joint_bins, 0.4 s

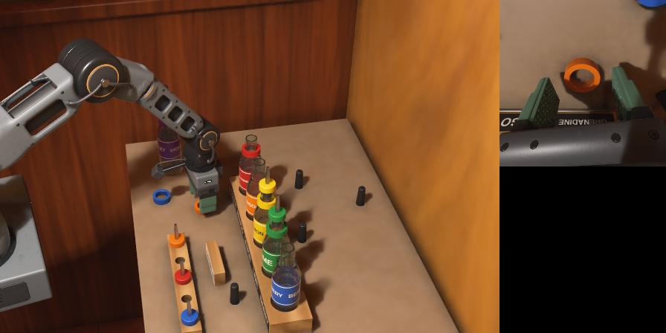R joints -16 62 81 0 37 17, 562 147 37, 0 0 -100, 1 100 0, 64. Torso joints 554. Base. Camera 185 -1098 1178, 29 72 -63, 93 -37 0

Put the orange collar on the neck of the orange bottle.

128 138 122 128 125 128 136 128 128 128 128
